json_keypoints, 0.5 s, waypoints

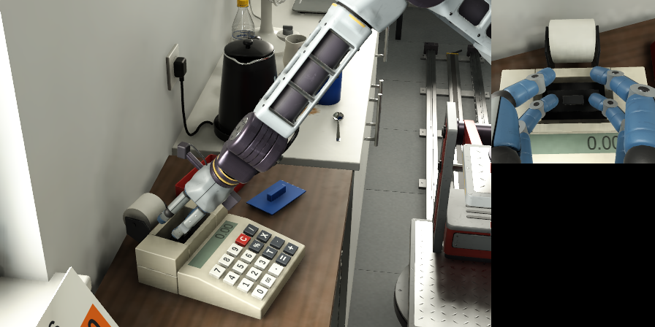R 608 -655 93, -17 -62 -77, -97 26 1, 40, tips 18 -28 147, 18 28 147, -18 28 147, -18 -28 146. Camera 1798 -296 943, -84 -17 -51, -18 98 -2
{"arm": {"points": [628.2, -581.5, 185.2, 636.4, -663.1, 92.6, 578.9, -647.6, 93.0], "thumb": [18.4, -27.7, 146.6], "index": [18.4, 27.8, 146.8], "middle": [-18.4, 27.7, 146.6], "ring": [-18.4, -27.6, 146.4]}}

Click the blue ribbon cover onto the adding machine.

{"arm": {"points": [567.7, -552.7, 226.3, 583.0, -631.9, 128.0, 503.9, -603.6, 128.8], "thumb": [18.4, -39.7, 146.7], "index": [18.4, 40.0, 146.8], "middle": [-18.4, 40.0, 146.6], "ring": [-18.4, -40.0, 146.4]}}
